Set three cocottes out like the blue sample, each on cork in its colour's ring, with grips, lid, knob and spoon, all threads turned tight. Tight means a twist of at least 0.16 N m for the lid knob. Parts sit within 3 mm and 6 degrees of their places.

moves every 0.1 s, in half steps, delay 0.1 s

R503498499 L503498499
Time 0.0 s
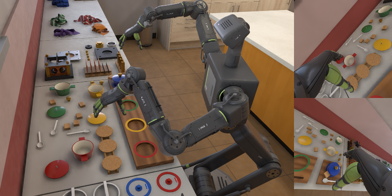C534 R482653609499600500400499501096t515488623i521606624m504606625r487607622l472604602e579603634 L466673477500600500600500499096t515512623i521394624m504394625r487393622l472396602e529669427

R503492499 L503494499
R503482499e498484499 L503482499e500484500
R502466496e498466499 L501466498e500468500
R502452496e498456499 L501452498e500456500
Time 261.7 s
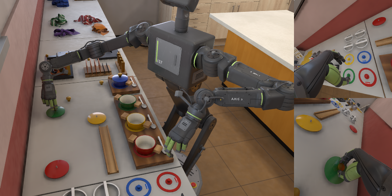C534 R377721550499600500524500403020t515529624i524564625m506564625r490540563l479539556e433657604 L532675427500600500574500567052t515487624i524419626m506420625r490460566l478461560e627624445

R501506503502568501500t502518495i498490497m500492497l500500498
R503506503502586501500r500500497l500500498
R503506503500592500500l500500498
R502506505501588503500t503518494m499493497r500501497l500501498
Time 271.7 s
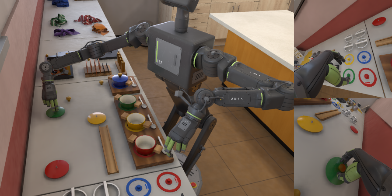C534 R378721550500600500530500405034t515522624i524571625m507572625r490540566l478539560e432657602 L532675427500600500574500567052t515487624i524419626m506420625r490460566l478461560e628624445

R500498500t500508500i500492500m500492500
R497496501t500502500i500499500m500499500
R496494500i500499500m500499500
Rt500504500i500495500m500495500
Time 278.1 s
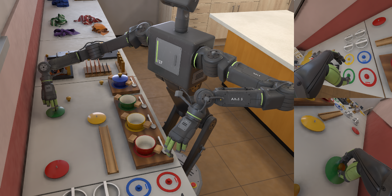C534 R377722550500600500532501405020t515530623i523564625m506565624r490540562l479540555e431657599 L532675427500600500574500567052t515487624i524419626m506420625r490460566l478461560e627624445

R504506502502566501500l500500498
R504506502502574501500i499493498m500493498r500501497l500501498
R504506502500576500500
R505508502500574500500
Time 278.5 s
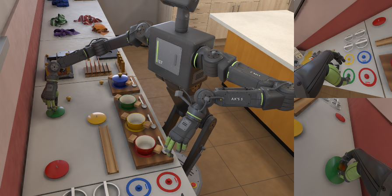C534 R377722550500600501476501403020t515530623i524564625m506565624r490541558l478540553e437657618 L532675427500600500574500567052t515487624i524419626m506420625r490460566l478461560e627624445

R506508501500572500500r500501498l500501498
R506506501500562500500
R504506502500550500500
R504508502500546500500t504516495r500502499
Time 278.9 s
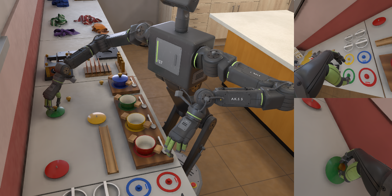C534 R377721549500600501436500424020t514530623i524564624m506565625r490542556l478541551e439654624 L532675427500600500574500567052t515487624i524419626m506420625r490460566l478461560e627624445

R504508502501548498500
R504508502501548498500
R504508502502546501500
R505508502503546499500
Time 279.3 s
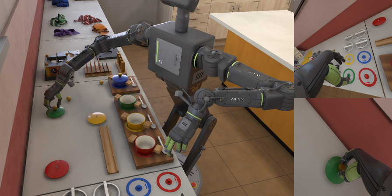C534 R377721549500600500413500450020t514530623i524564624m506565625r490543556l478541551e440657624 L532675427500600500574500567052t515487624i524419626m506420625r490460566l478461560e627624445

R505508502501548498500
R504508502501548498500
R504508502503546499500
R503508503503546499500
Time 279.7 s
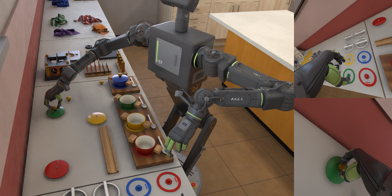C534 R377722549500600500402500483019t513531623i524564624m506566625r490543556l478541551e441662619 L532675427500600500574500567052t515487624i524419626m506420625r490460566l478461560e627624445

R499498502500486500500t506515496i498492498m500491497
hold
hold
hold
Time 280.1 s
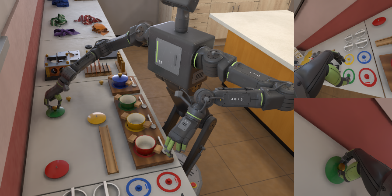C534 R377721549500600500403500476020t516530623i523564625m506565625r490543556l478541551e441661620 L532675427500600500574500567052t515487624i524419626m506420625r490460566l478461560e627624445

hold
R502502501500502500500t503523492i498488496m500490496
R502508501500504500500t504530488i498485495m500486494
R504512502500504500500t504531487i498484494
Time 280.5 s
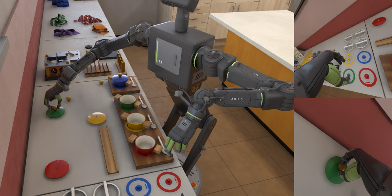C534 R377721549500600500403500477019t515530623i523564624m506564625r490543556l478541551e441661620 L532675427500600500574500567052t515487624i524419626m506420625r490460566l478461560e627624445

R504514502500504500500t505532487i498484495m500485494
R502516501501504498500
R502516501501504498500
R504518502501508498500
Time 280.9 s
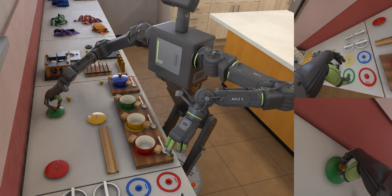C534 R377722549499600500402499481019t515530624i524563625m506564624r490543556l478541551e441662619 L533675427500600500574500567052t515487624i524419626m506420625r490460566l478461560e627624445

R504518502501518498500
R504518502501526498500
R504516502501528498500
R504516502501528498500
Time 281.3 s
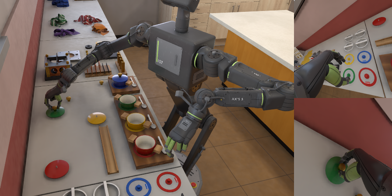C534 R377722549499600499400499497018t512530623i524562624m506565625r490543556l478541551e441665616 L532675427500600500574500567052t515487624i524419626m506420625r490460566l478461560e627624445

R503518503501528498500t510532486m499484493
R503516503502526496500
R503516503502520496500
R503518503503514499500t513532487m499483493
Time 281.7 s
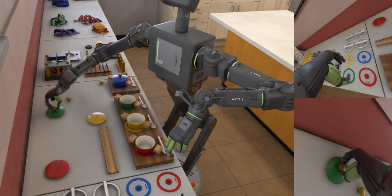C534 R377722549500600499401500513018t510531623i524562624m506565625r490543556l478541551e441667613 L532675427500600500574500567052t515487624i524419626m506420625r490460566l478461560e627624445

R502518505501510498500
R502516505501510498500
R497500501500500500500t514532486
hold
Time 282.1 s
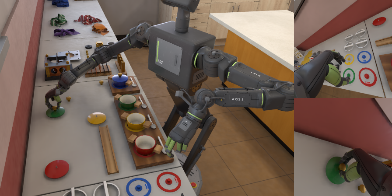C534 R377722549499600499402499519018t510531623i524562624m506565625r490543556l478541551e441668611 L532675427500600500574500567052t515487624i524419626m506420625r490460566l478461560e627624445

hold
R501502503i497484494
hold
hold
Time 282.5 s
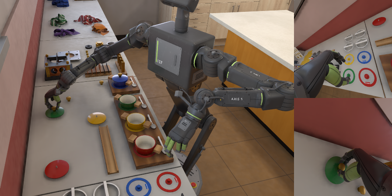C534 R376721549499600499401499517018t517530624i524564625m506564625r490543556l478541551e441668611 L532675427500600500574500567052t515487624i524419626m506420625r490460566l478461560e627624445

R501506503t506532486i497482493m500486494
R501510503500504500500
R502512501500506500500
R502514501501506498500
R502516501501504498500
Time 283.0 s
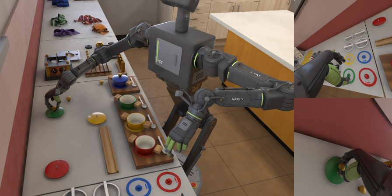C534 R376722549498600499402499520018t517530624i525563625m507564625r490543556l478541551e441668611 L532675427500600500574500567052t515487624i524419626m506420625r490460566l478461560e627624445

R502516501501504498500
R501516503501508498500
R501516503501516498500
R501516503501520498500
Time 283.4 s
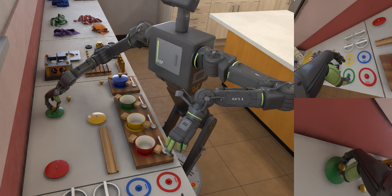C534 R376722549499600499403499524018t516530624i525563625m507564625r490543556l478541551e441669609 L533675427500600500574500567052t515487624i524419626m506420625r490460566l478461560e627624445

R501516503501520498500
R503516503501520498500
R503516503501522498500
R503516503501518498500
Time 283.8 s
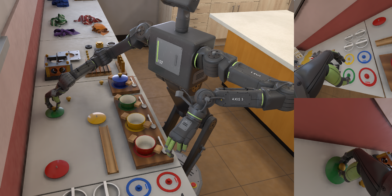C534 R376722549498600498407499536018t513531623i525562624m507565625r490543556l478541551e441671606 L533675427500600500574500567052t515487624i524419626m506420625r490460566l478461560e627624445

R502516505501510498500t512532486m498484493
R502516505
hold
hold
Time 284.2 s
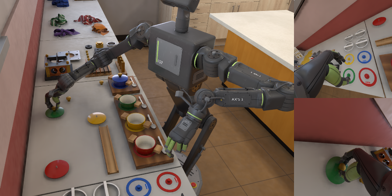C534 R376722548498600498410499543018t512531623i525562624m506565625r490543556l478541551e441671604 L532675427500600500574500567052t515487624i524419626m506420625r490460566l478461560e627624445

R500504504t514530488i496485494m500485494
R502502505t514526490i496486495m500487495
R505492502501500498500t513524492i496487496m500488496
R513476499500492500500t511522493i497488496m500490497
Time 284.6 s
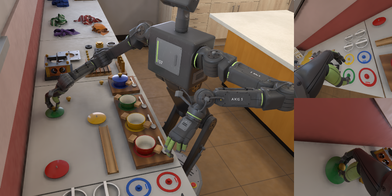C534 R376722549499600499410500543018t515530623i524563625m506564625r490543556l478541551e441671604 L532675427500600500574500567052t515487624i524419626m506420625r490460566l478461560e627624445

R533466489500476500500t505520493m500493497
R555466480500460500500t497519494m500497498
R570468476500448500500t495517494
R573472473500444500500t495516494m501497498
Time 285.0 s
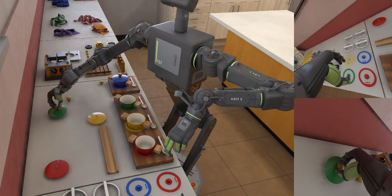C534 R385716545500600499402500522018t524531624i523566625m505562624r490543556l478541551e442669613 L532675427500600500574500567052t515487624i524419626m506420625r490460566l478461560e627624445

R574478471500442500500t496516495i498487496
R574482471498442499500
R574480471499444497500e500472535
R572478471501444498500e497472527
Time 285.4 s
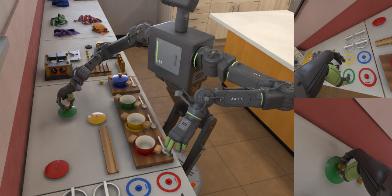C534 R401712539500600499402499478020t518530624i524565625m506564625r490543556l478541551e443664621 L532675427500600500574500567052t515487624i524419626m506420625r490460566l478461560e627624445

R574480471500442500500e497474523
R573482473498442499500
R573480473498442499500
R574478471498442499500
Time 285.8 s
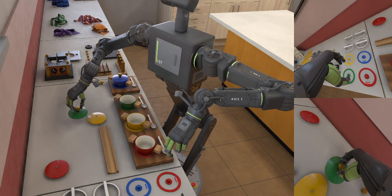C534 R417709533500600500421500439020t518530624i524565625m506564625r490543556l478541551e442659625 L532675427500600500574500567052t515487624i524419626m506420625r490460566l478461560e627624445

R574480471500444500500
R572480471501444498500t499516495i498489497
R574480471499442497500
R574480471498442499500
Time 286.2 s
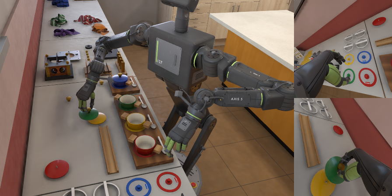C534 R433705526500600501454501411020t517530624i523564625m506564625r490543556l478541551e441658624 L532675427500600500574500567052t515487624i524419626m506420625r490460566l478461560e627624445

R574480471498442499500
R574480471500442500500
R576480472500442500500
R574480471500442500500
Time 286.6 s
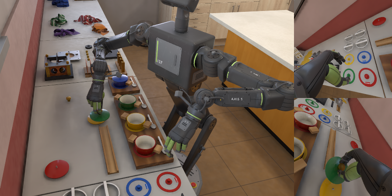C534 R447702520500600500491500400020t516530624i523564625m506565625r490543556l478541551e439659619 L532675427500600500574500567052t515487624i524419626m506420625r490460566l478461560e627624445

R571480472498444499500
R573480473498442499500
R573480473500442500500i498489496
R574480471500442500500
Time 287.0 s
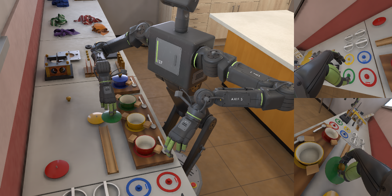C534 R465698513499600500539500408020t516530624i523564625m506565625r490543556l478541551e436663604 L532675427500600500574500567052t515487624i524419626m506420625r490460566l478461560e627624445

R574480471498444499500
R575480474498444499500
R570482476500446500500
R565482476500448500500
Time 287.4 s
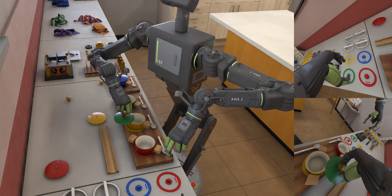C534 R480696507499600500571500429020t516530624i523564625m506565625r490543556l478541551e435665590 L532675427500600500574500567052t515487624i524419626m506420625r490460566l478461560e627624445

R555484480500456500500
R539488487498470499500
R519492496498484499500
hold
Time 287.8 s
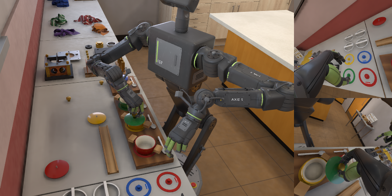C534 R492693502499600499590501457020t516530624i523564625m506565625r490543556l478541551e437666574 L532676426500600500574500567052t515487624i524419626m506420625r490460566l478461560e627624445

hold
hold
hold
hold
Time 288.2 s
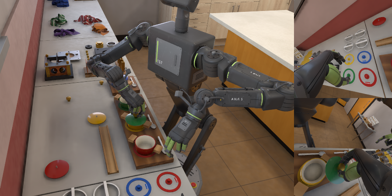C534 R492693502499600499591500458020t516530624i523564625m506565625r490543556l478541551e437666574 L532675427500600500574500567052t515487624i524419626m506420625r490460566l478461560e627624445

B500500498
B500500490
B500500479
B500500468
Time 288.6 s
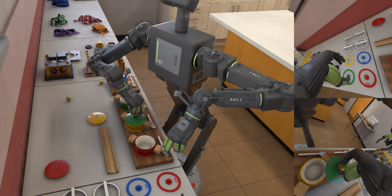C534 R491693504499600499589500455020t516530624i523564625m506565625r490543556l478541551e438666577 L528675427500600500576500565052t515487624i524419626m506420625r490460566l478461560e624624443

B500499458
B500499449
B500500441
Rt500516495m500494498 B500500435
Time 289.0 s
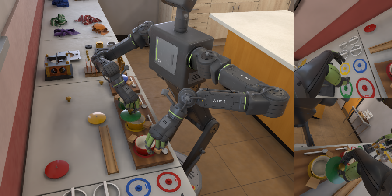C534 R484693513499600499582500442020t516530624i523564625m506565625r490543556l478541551e442666593 L509675432500600500585500553052t515487624i524419626m506420625r490460566l478461560e606624433

B499499429
B499499425
B500499422
B500499421
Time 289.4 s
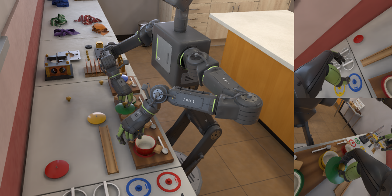C534 R476693529499600499566500425020t514530624i523564625m506565625r490543556l478541551e454666617 L483675444500600500595500532052t515487624i524419626m506420625r490460566l478461560e577624423

B500499423
B500500425
B500500429
B499499433
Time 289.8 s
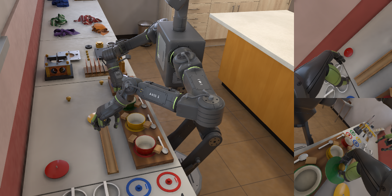C534 R472693544499600500550500413020t514530624i523564625m506565625r490543556l478541551e466666632 L461675459500600500599500512052t515487624i524419626m506420625r490460566l478461560e554624420

B499499440
B500500448
B500500457
B500499467
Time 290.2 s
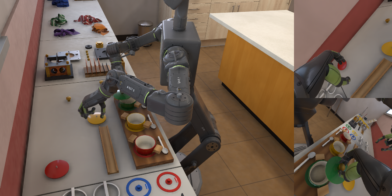C534 R472693559499600500532500405020t514530624i523564625m506565625r490543556l478541551e485666648 L445675478500600500600500493052t515487624i524419626m506420625r490460566l478461560e525624422

Rt503516495 B500499477
B500500488
hold
hold
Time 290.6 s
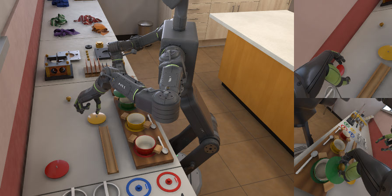C534 R472693562499600500528500404020t515530624i523564625m506565625r490543556l478541551e489666651 L442675482500600500599500489052t515487624i524419626m506420625r490460566l478461560e519624423

R512508507 B500500500
R520522513
R527530518
R529532519501500498500
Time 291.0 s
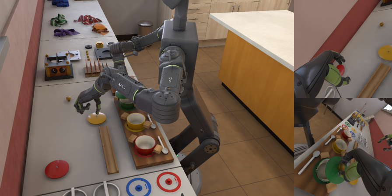C534 R475696564499600500528500404020t515530624i523564625m506565625r490543556l478541551e492667653 L442676482500600500599500489052t515487624i524419626m506420625r490460566l478461560e519624423

R526534516
R521532512
R512526507
R505518504
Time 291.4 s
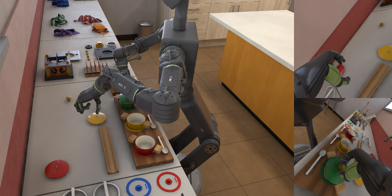C534 R480705567500600501528501404020t515530624i523564625m506565625r490543556l478541551e498671656 L442675482500600500599500489052t515487624i524419626m506420625r490460566l478461560e519624423

R502508501
R503504503
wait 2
R502498501
R503496499
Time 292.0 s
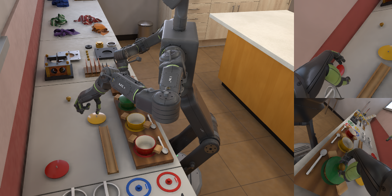C534 R480706567500600501528501404020t515530624i523564625m506565625r490543556l478541551e499671656 L442675482500600500599500489052t515487624i524419626m506420625r490460566l478461560e519624423

hold
R501498498
hold
hold
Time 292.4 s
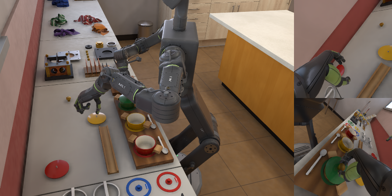C534 R479706566500600501528501404020t515530624i523564625m506565625r490543556l478541551e498671656 L442675482500600500599500489052t515487624i524419626m506420625r490460566l478461560e519624423

R502498501
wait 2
R502500501t501508498i499495499m500496499 L495502517t500497500i500501500m500501500
Rt500499500i500499500m500499500 L485508533t501492499i499504499m500504499r500499499l500499498
Rt500498500i500502500m500502500 L474514554500502500500t500497500i500502500m500502500r500499500l500500499
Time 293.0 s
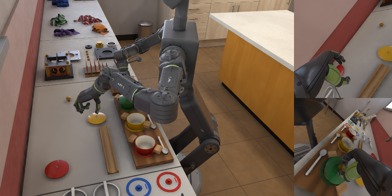C534 R479706566500600501528501404021t515529624i523564625m506565625r490543556l478541551e498671656 L441676485500600500599500489050t515485624i524420626m506420625r490460566l478461560e517625423

Rt500497500i500505500m500505500 L464520572500504500500t500492499i500505499m500505499r500500499l501500499
Rt500491500i500511500m500511500r500499502l500499501 L456524584t500502500i500501500m500500501r500500501l501500501
R503496503t500491500i500509500r500496504l501498505 L454526589500502500500
R502482505500502500500i500505500m500505500r500499505l500499504 L453526591499504502500
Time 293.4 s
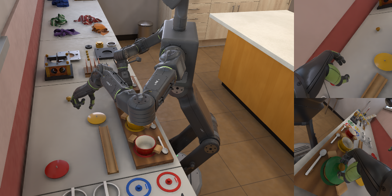C534 R479706566500600501528501404036t515522624i524573625m506573625r490542557l478541551e498671656 L432681500501600500599499487042t515481624i524424625m506423625r490460566l479461559e499632429

R499466513500508500500t500498500r500499503l500499503 L453524591499504502500
R495462535500522500500r499501504l501499504 L456524590499504502500e418526571
R489462559500538500500l501499504 L455526592
R485466572500550500500r500501503 L452524593499502502500
